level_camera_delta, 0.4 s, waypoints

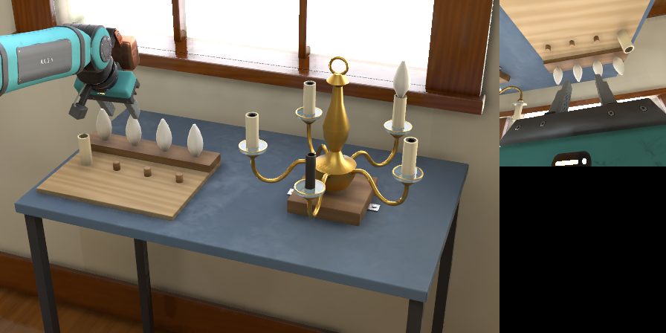R -266 728 1521, 17 82 54, -96 1 29, 44. Base. Camera 912, -1 49 87, 100 1 0

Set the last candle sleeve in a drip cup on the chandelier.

R391577561500477500500
